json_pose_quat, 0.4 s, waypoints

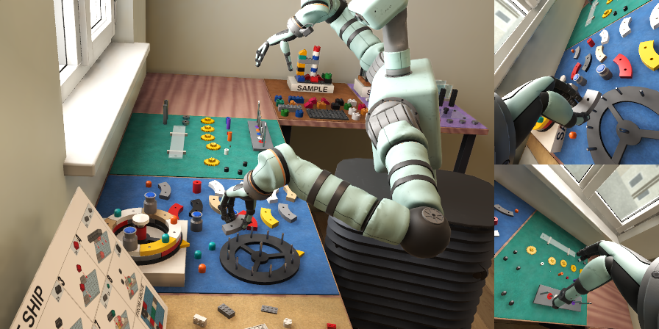R 447 -107 1056, 0 0 -100, 100 0 0, 81, tips 13 -10 103, 18 89 104, 3 90 105. L 386 436 839, 1 0 -100, -92 39 -1, 21, tips 13 -23 104, 18 -56 105, 4 -57 105. Base. Camera 161 1348 1428, 21 -88 -43, -96 -26 8
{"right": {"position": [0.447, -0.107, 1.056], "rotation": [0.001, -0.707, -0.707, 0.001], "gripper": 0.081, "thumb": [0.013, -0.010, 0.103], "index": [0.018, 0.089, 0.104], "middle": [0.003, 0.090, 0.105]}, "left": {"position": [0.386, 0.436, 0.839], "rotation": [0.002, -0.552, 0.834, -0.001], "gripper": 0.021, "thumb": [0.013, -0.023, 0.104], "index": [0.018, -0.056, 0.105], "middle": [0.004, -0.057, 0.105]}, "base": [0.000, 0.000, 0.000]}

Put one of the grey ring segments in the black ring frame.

{"right": {"position": [0.447, -0.108, 1.056], "rotation": [0.000, -0.707, -0.707, 0.000]}, "left": {"position": [0.298, 0.474, 0.835], "rotation": [0.000, -0.423, 0.906, 0.002], "gripper": 0.007, "thumb": [0.014, -0.037, 0.100], "index": [0.018, -0.047, 0.102], "middle": [0.004, -0.052, 0.103]}, "base": [0.000, -0.001, 0.000]}
